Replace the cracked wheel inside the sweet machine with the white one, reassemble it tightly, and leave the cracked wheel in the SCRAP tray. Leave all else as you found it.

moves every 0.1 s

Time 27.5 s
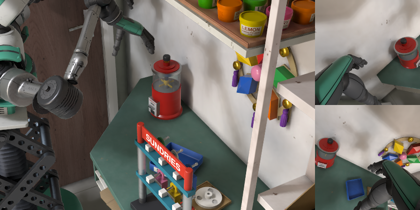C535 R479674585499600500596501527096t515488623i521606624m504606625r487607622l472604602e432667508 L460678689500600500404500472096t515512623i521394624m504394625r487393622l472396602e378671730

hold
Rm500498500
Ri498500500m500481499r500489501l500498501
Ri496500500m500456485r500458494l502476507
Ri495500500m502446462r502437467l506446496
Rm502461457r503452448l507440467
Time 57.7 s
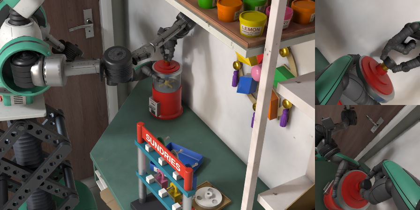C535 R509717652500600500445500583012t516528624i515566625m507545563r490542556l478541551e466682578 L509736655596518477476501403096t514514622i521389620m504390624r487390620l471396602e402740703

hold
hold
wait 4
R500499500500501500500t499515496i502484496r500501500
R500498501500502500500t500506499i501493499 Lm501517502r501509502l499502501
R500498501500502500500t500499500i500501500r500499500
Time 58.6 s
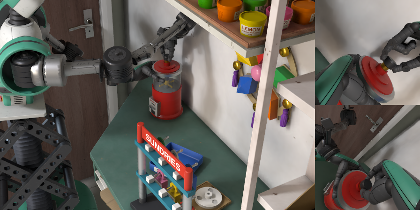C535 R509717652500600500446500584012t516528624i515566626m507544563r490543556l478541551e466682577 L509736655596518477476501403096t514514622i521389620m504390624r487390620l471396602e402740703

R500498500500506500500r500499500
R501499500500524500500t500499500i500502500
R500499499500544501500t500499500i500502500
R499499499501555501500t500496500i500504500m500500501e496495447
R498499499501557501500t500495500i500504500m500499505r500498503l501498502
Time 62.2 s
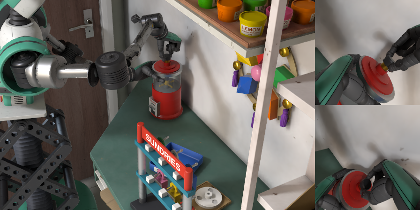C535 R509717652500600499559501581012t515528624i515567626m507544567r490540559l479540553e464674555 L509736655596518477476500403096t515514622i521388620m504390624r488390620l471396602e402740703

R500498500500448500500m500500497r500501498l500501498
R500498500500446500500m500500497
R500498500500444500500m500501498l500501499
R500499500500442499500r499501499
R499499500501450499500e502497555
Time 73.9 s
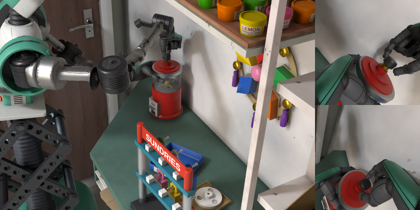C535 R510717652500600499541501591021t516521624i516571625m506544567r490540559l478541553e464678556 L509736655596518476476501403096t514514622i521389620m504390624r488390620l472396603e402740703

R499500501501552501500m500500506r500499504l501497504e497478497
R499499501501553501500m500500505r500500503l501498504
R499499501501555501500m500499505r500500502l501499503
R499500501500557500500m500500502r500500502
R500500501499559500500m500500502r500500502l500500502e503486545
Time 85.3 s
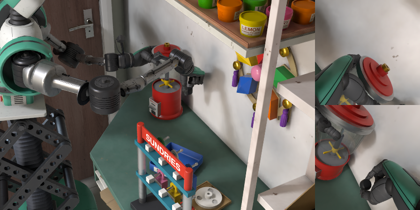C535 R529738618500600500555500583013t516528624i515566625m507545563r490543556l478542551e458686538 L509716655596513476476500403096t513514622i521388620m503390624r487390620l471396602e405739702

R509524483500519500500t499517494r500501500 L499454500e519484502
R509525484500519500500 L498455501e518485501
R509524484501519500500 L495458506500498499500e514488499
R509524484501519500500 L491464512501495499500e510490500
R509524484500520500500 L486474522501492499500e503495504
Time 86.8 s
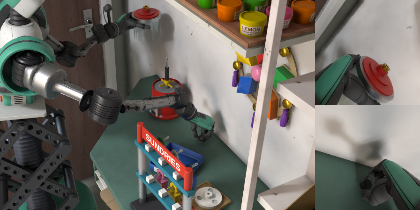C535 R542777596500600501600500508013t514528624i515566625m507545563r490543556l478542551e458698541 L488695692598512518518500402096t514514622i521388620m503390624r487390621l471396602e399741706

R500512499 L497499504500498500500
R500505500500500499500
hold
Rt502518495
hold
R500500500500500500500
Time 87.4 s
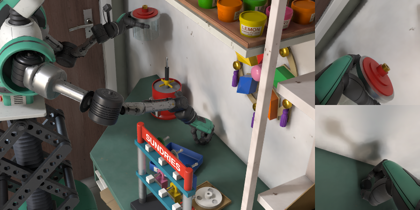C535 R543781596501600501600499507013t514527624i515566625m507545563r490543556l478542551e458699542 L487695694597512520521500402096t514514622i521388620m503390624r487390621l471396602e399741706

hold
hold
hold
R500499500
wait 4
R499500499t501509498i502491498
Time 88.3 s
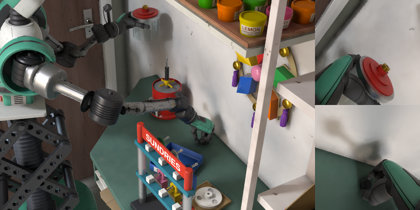C535 R543781596501600501600499507013t515527624i515566625m507545563r490543556l478542551e458699543 L487695694597512520521500402096t514514622i521388620m503390624r487390621l471396602e399741706

R498501499t499500500i500499500
Rt500499500i500501500 Lt501476504i499505501l500503502
Rt500499500i500501500
Rt500498500i500502500
Rt500497500i500502500 Li500505502l501505502
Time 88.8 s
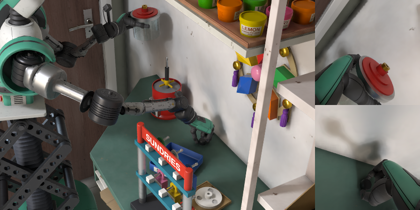C535 R542781596501600501600499507016t515526624i515568626m507545563r490543556l478542551e458699542 L487695694597512520521500402096t515514622i520389620m503390624r487391621l471396603e399741706

Rt500494500i500506500m500499504r500498503l501498502
Rt500493501i500507500m500498507r500499503l500499503
R499501499t500493501i500506500m500498507r500498507l501498505 Lt498475504l501500500
Rt500493501m500500506r500499505l500499504
Ri500499500m500501504r500500504l500500503
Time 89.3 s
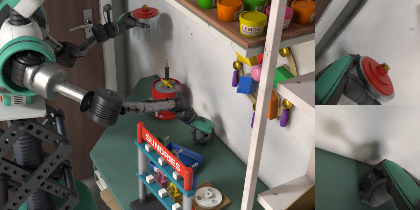C535 R542781596501600501600499507023t515521624i515576625m507542570r490541562l478540556e458699542 L487695694597512520521500402096t515514622i520388620m503390624r487391621l471396602e399741706

Ri500498500m500501503r500500502l500500502 Lt498476504m502517502l500502501
R499495499t500495500r500500502
R499485500l501500501
R496472505t500501500r500499501l501500501
R489464515502500500500t500504500
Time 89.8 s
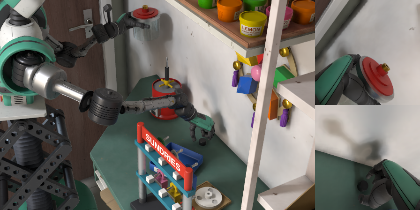C535 R542775597501600501600499507028t515515624i515574625m507544574r490541565l479540559e457697540 L487695694597512520521500402096t514514622i520389620m503390624r487390621l471396602e399741706

R482461524503501501500r500500501l500499501
R477463531504501501500t500503500e501486497
R474464534504501501500
R474465534504501501500
R474465535505501501500
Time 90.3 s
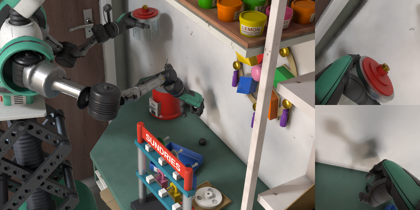C535 R531757612500600507600499505024t515520624i515574625m507544574r490540566l478539560e458691539 L487695694597512520521500402096t514514622i520389620m503390624r487390621l471396602e399741706

R474465535505501501500
R474465535505501501500e505489508
R474465535504501501500e506488511
R474465535504500501500e507488514
R474465535504500501500e507489516
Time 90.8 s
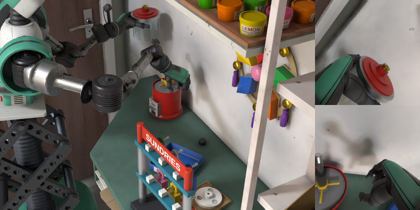C535 R519739630500599515600500503024t515520624i515574625m507544574r490540566l478539560e460686543 L487695694597512520521500402096t514514622i520389620m503390624r487390621l471396602e399741706

R475468534504501501500e507490517
R478472534504501500500e507491519
R484482533503501500500
R491492530
R496503523
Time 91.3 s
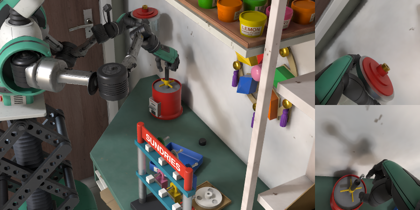C535 R510728647500598520600500501024t515520624i515574625m507544574r490540566l478539560e464683554 L487695694597512521521500402096t514514622i520389620m503390624r487390621l471396602e399741706

R498510515
R499511508
hold
R500501500
hold
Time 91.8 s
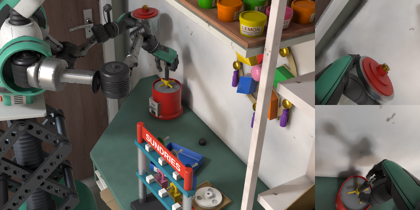C535 R510731652500598520600500501024t515520624i515574625m507544574r490540566l478539560e465684558 L487695694597512520521500402096t514514622i520389620m503390624r487390621l471396602e399741706

hold
R499499499t500505500i500494500
Rt500511500i500489500
Rt500512500i501488500
Rt500511500i501488500
Rt500503499i500496499r500500499
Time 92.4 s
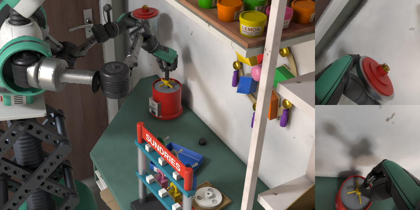C535 R510731652500598520600500501005t515532625i516561626m507544574r490540566l478539560e465684558 L487695694597512520521500402096t514514622i520389620m503390624r487390621l471396602e399741706

Rt500507497i501492497m500500498r500500498l501501498
R499499500t501512495i502488495m500500497r500500497
Rt501513496i502488496m500500497r500500497l501500497
Rm500500497r500500497l501500497
Ri502488496m500500497r500500497
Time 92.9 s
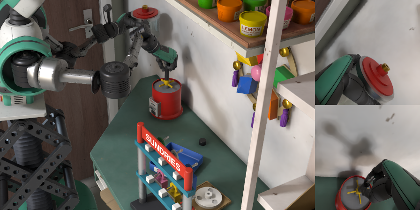C535 R510731652500598520600500501003t515533624i516559625m507544570r490540562l479539556e465684558 L487695694597512520521500402096t514514622i520389620m503390624r487390621l471396602e399741706

Rm500500497r500500497l500500498
Rm500500497r500500497l500500498
hold
Rm500500497r500501497l500501498
hold
Rm500500497l500501498
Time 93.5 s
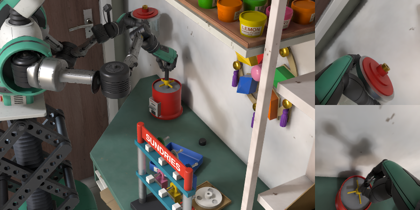C535 R510731652500598520600500501003t515533624i516559625m507544565r490541557l479540552e465684558 L487695694597512520521500402096t514514622i520389620m503390624r487390621l471396602e399741706

R500498499 Lt498475504m502516502l500503502
R500493499m500501498r500501499l500501499
R499485499
R499475500 Ll500505502
R499466500r499502499e500484501
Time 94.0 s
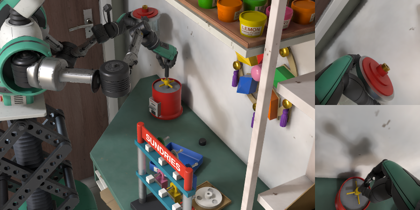C535 R510726652500598520600500501004t515533624i516559625m507545563r490542556l478542551e465682558 L487695694597512520521500402096t514514622i520389620m503390624r487390621l471396603e399741706

R499457500e499478501
R499451500 Li501505502l500502501
R500449500
R500455498
R503468494
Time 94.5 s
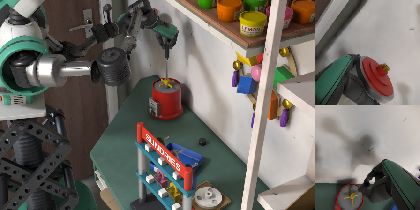C535 R510703652500598520600500501004t515533624i516559625m507545562r490543556l478542551e465672559 L487695694597512520521500402096t514514622i521389620m503390624r487390621l471396602e399741706

R507484488
R512505479500501500500
R516521471500502500500
R520532466500503500500e495514474
R522535463500503500500e493514472
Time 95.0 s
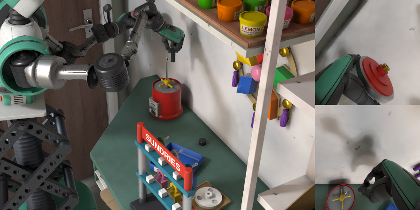C535 R517707641500598520600500499004t515533624i516559625m507545562r490543556l478542551e463675551 L487695694597512520521500402096t513514622i521389620m503390624r487390621l471396602e399741706

R522536463500503500500e492515473
R522537463500503500500e491517474
R522536463500503500500e491515478 Lt500475504i500505502r501510503
R522536462500503500500e491514480
R522535462500503499500e491513482
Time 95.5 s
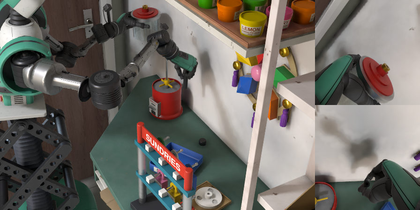C535 R528725622500598520600501494004t515533624i516559625m507545562r490543556l478542551e458683539 L487695694597512520521500402096t514514622i520388620m503390624r487390621l471396602e399741706

R522537463500503499500e491513484
R523536463500504500500
R522536463500503500500
R522536463500503500500
R522535462500503499500
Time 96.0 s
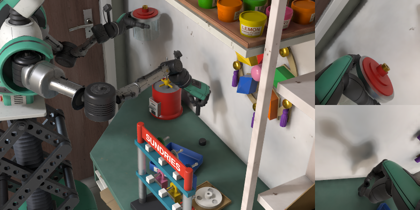C535 R539744603501598520599501489004t515533624i516559625m507545562r490543556l478542551e455689533 L487695694597512520521500402096t514514622i520388620m503390624r487390621l471396602e399741706

R522535463500503499500
R522536463500503499500
R520537467500503500500e499509502
R516536473500503500500
R509531484
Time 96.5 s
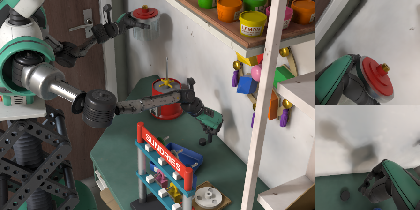C535 R549763585502598520599501484004t515533624i516559625m507545562r490543556l478542551e454695534 L487695694597513520521500402096t514514622i520388620m503390624r487390621l471396602e399741706

R503526494
R500518499
R499511500
R500504500
R500501500
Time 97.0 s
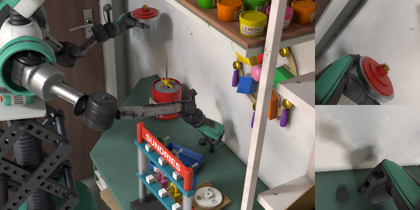C535 R550772584503598520599501484004t515533624i516559625m507545562r490543556l478542551e455698536 L487695694597512520521500402096t514514622i520388620m503390624r487390621l471396602e399741706

hold
hold
Rt501509497i502491497
Rt500503499i500497499
Rt500499500i500501500
Rt500499500 Li499505502r502511503l501503502
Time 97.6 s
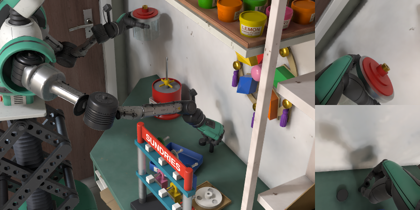C535 R550772584503598520599501484005t515532624i516560625m507545562r490543556l478542551e455698536 L487695694597512520521500402096t514514622i520388620m503390624r487390621l471396602e399741706

Rt500498500i500502500
Rt500498500i500502500
Rt500494500i499506500m500500502r500499501l500499501 Ll501505503
Rt500493500i499508500r500499502
Ri499507500m500499507r500498506l501498505
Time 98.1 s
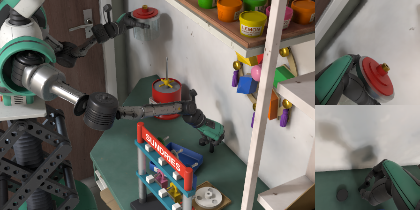C535 R550772584503598520599501483014t515526624i515566625m507545564r490542557l478541552e455699536 L487695694597512520521500402096t515514622i520388620m503390624r487391621l471396603e399741706

Rm499500506r500499504l501499504
Rt500499501m499500506r500499507
Rm500500502r500499505l501499503
Rm500500502r500499503
R499498500m500500502r500500502l501499502
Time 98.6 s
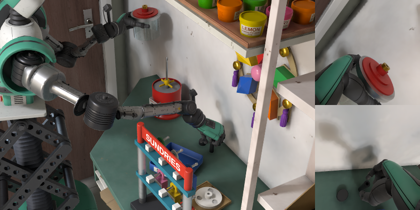C535 R550772584503598520599501483019t515523625i515571625m506544571r490540565l479539558e455699536 L487695694597512520521500402096t515514622i520388620m503390624r487391621l471397603e399741706

R499496500r500500501l500500502 Lt497475504i501506502r502509502
R499487499m500500502
R499477500
R496468505501499499500
R491466512502499500500m500500501
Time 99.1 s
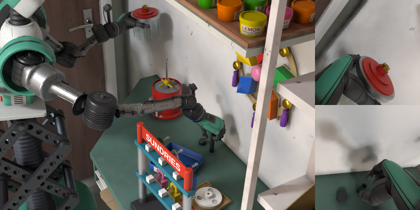C535 R550764584503598520599500484019t515523625i515571625m506544573r490540566l479539559e454696534 L487695694597512520521500402096t515514622i520389620m503390624r487391621l471397603e399741706

R482471523503498500500e497488492
R474478534504498500500e498490494 Lt496475504
R469482541504497500500
R467483543504497500500
R468482543505497500500
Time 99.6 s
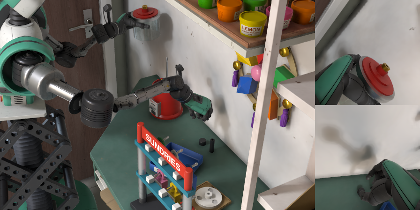C535 R538753601503596526599500487019t515523625i515571625m506544574r490540566l479539559e453692531 L487695694597512520521500402096t514514622i520389620m503390624r487391621l471397603e399741706

R468482543505497500500
R468482544505497500500e505497507
R467483544505497500500e506496509
R467483544505497500500
R468483543505497500500
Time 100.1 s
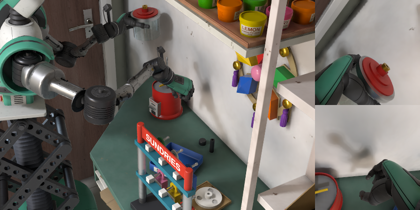C535 R522744624502594535600501492019t515523625i515571625m506544574r490540566l479539559e455691534 L487695694597512520521500402096t514514622i520389620m503390624r487391621l471397603e399741706

R468483543505496500500
R470485542504497500500e510499518
R477490539503498500500e511499521
R486496535502498500500e511501523
R494504528e509504522
